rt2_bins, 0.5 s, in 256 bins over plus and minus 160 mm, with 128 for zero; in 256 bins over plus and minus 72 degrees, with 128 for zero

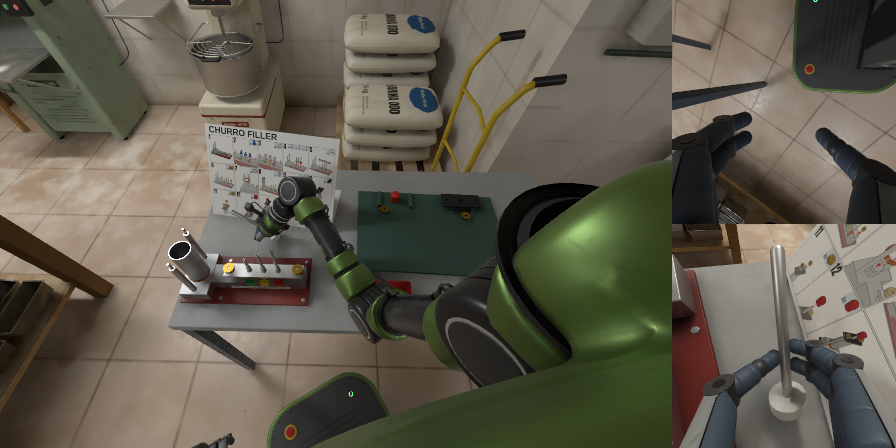R 647 -60 888, 60 27 -75, 66 -71 26, 6, tips 0 -11 144, 12 12 146, -12 12 146. L 138 216 757, 27 -2 -96, -96 7 -27, 70, tips 0 44 145, 12 -43 147, -12 -43 147. Base. Head -28 54. Camera 96 -34 1596, 51 -27 -81, -47 -88 0

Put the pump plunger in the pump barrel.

0 116 118 134 154 111 132 255 128 128 128 128 128 128 128 128 128 128 128 128 128 128 128 113 128 128 128 128 128 128 128 128 128 128 128 128 128 128
